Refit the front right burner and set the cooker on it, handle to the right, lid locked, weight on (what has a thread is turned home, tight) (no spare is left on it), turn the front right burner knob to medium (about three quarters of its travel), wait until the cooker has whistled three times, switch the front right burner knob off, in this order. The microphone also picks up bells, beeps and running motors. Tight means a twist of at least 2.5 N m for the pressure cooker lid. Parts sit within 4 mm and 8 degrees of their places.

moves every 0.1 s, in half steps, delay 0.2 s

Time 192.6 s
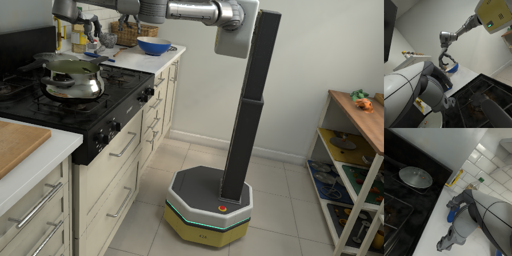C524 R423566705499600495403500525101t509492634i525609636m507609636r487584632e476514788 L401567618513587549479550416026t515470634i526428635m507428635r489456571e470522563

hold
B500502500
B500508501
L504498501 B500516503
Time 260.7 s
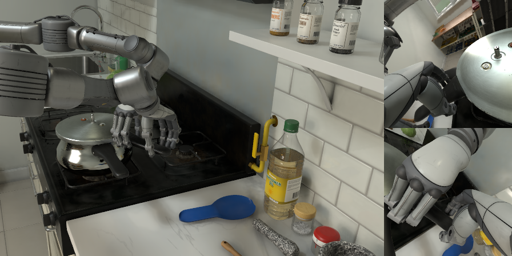C523 R484622497503600498550500586054t513515634i524586635m506586635r488585631e433548398 L462622509504600498550500586052t513484634i525415636m507416635r489415631e398561568

R497498502501500502500t499497500i500504500m500504500r500504500 L496462500t500499500
R498498501500500504500t499495500i500505500m500505500r500505500 L495436503499496498500t500498500i500502500m500502500r500502500
R497496499500500504500 L489436509497484499500t501495500i500505500m500505500r500505500e497464535
L484450520496474500500i500506500m500505500r500505500e491466560
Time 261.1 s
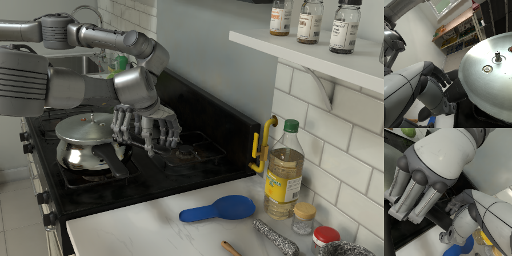C523 R484622497502600499550500586060t512513634i525589635m506589635r488589631e433548399 L462615509505600497549500587049t513482634i525417636m506417635r489416632e398557570

R497496502500500504500 L481468526494466502500t501496500i500506500m500505500r500506500
R498496501502500506500 L480484527492464503500t501496500i500506500m500505500r500506500
R500496500502500506500 L481490526492462503500i500506500m500505500r500506500
R500498500502500506500 L480490525492462503500t501497500i500506500m500505500r500506500
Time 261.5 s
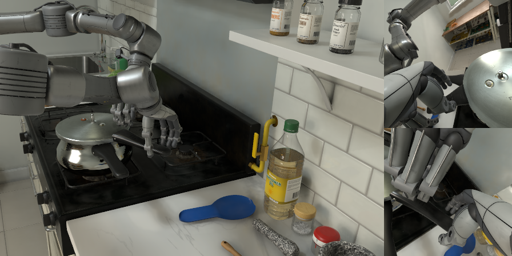C523 R484621497498600499550501587064t512511634i525591635m506591635r488591631e433547399 L459607513505600495528503596037t514477634i525425636m506423635r489423632e394551587

R499496498502500506500 L480490525493464500500t501496500i500506500m500505500r500506500e475476561
R499496498502500506500 L480490525493464500500i500506500m500505500r500506500
R497496499500500504500 L480488525494462502500t501496500i500506500m500505500r500506500
R498496501500500504500 L480490525494464502500t501496501i500506500m500505500r499506500
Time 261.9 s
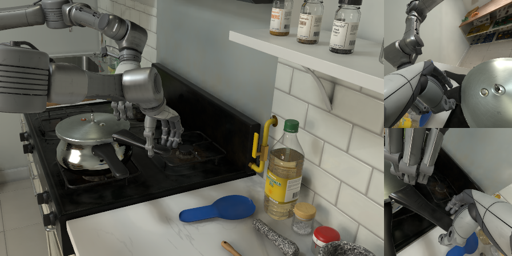C523 R484621496493600501550503587064t512511634i525591635m506591635r488591631e433547399 L456606519506599492499508600025t515473634i525432636m506430635r489431632e388546602

R500496500502502506500 L480490525493464500500i500506500m500505500r499506500
R500498500502500506500 L480490525491462501500t501495500i500506500m500505500r500506500
R498498501500500504500 L480490525494462502500t501493500i500507500m500505500r500506500e470438519
R497496499502500503500 L480490525494464502500t501493500m500505500r500506500e471418499
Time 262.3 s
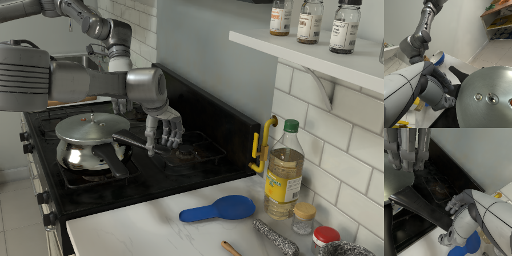C523 R484621496489599502550504586064t512511634i525591635m506591635r488591631e434547400 L453604524508599489471513595014t515468635i525440636m506436636r488439632e380536611

L481490522494464502500t501494500m500505500e470400479
R499498498499500503500 L480492520494464502500t501494500m500506500e473384446
R498496501499500503500 L482492516496470500500t501494500
L486492516498478501500t501494500
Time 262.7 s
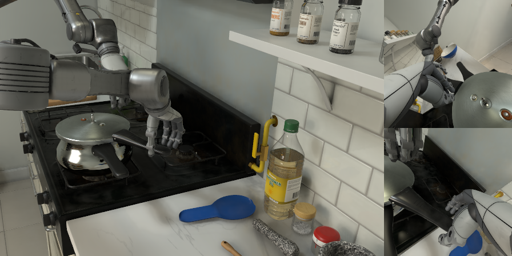C523 R485621496487599502550505586064t512511634i525591635m506591635r488591631e434547400 L449602529510599487446517583000t517460635i525445636m506443636r488444632e373513606

R497498499 L493494512498486501500t501493498i499504498m500502499
Lt501486495i498508497m500504498
Lt501486495i498508497
Lt501488495
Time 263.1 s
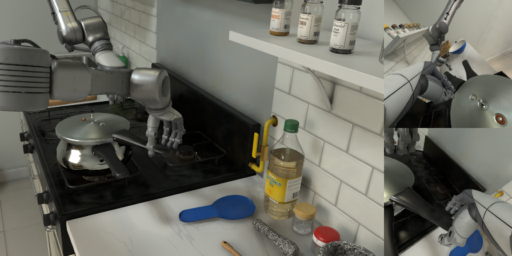C523 R485621496486599503550505586064t512511634i525591635m506591635r488591631e434547401 L448601530511598486438518576000t518455634i525445636m506446635r488445632e371499593

Lt500497499i499503499m500500499
Lt500500499i500502499m500500499
L492498495t500499499
R496496500 Lt501497499m500501500
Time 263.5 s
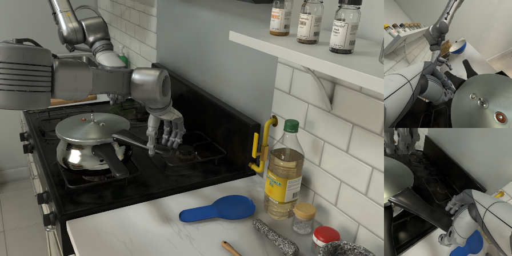C523 R485621496486599502550505586064t512511634i525591635m506591635r488591631e434546401 L448601531511598486438518576000t518455634i525445636m507446635r488445632e371499592

Li499502499
R497498502
hold
hold
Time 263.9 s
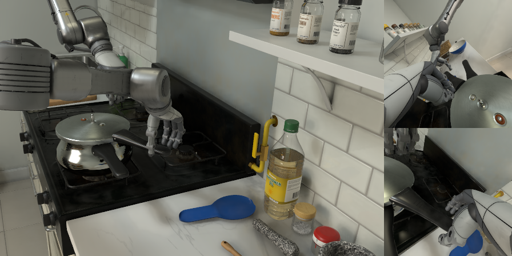C523 R485621496486599502550505586064t512511634i525591635m506591635r488591631e434546400 L448601531511598486438518576000t518455634i525445636m507446635r488445632e371498592

hold
R498496504 B499499500
R500498507 B498498500
R499498510 B496497500
R500498512 B495497499
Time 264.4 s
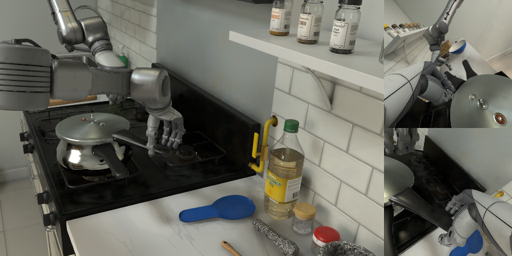C523 R485621496486599502550505586064t512511634i525591635m506591635r488591631e434547400 L448601530511598486438518576000t518455634i525444636m507446635r488445632e370498591

R501496513 B495496499
R504496517 B494495500
R504498521 B493494500
R505498523 Li499503499 B492493499
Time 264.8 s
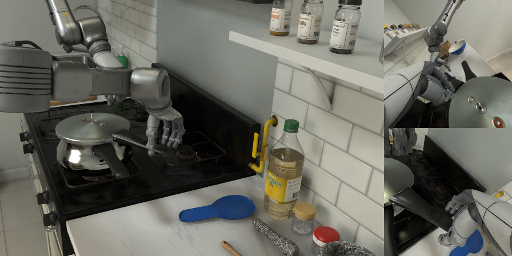C523 R485621496486599502550505586064t512511634i525591635m506591635r488591631e435548400 L447601528511598486438518576000t518455634i525444636m507446635r488445632e369498588

R506496525 B491492499
R506498525 B490492499
R506498527 B489492499
R506496532500500500500e519504530 B489491499
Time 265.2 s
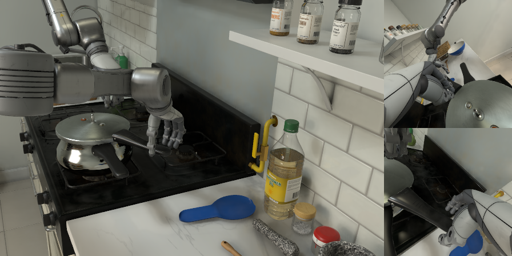C523 R485621496486599502550505586064t512511634i525591635m506591635r488591631e436549399 L445601523511598486438518576000t518455634i525445636m507446635r488445632e368498583

R509496532e519500533 B488490500
R509498532e519506533 Le505508504 B488490499
R509498532 B487490499
R508498531 B487490499
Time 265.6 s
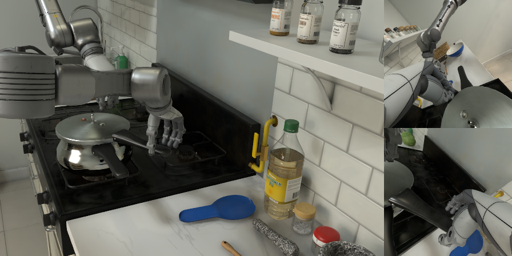C523 R485621497485599502550505586064t512511634i525591635m506591635r488591631e436549398 L442601516511598486438518576000t518455634i525445636m507446635r488445632e365498577

R509500532 B487490499
R508496535 B487490499
R509496537500498500500 B487489499
R510498534 B487489499
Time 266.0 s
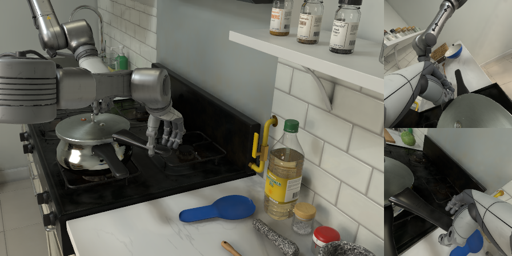C523 R485621496485599502551505586064t512511634i525591635m506591635r488591631e437551398 L440601509511598486438518577000t518455634i525445636m507446635r488445632e363498570

R511498531 B488490499
R509498532 B488490499
R507496533 B488490499
R509496532 B488491499
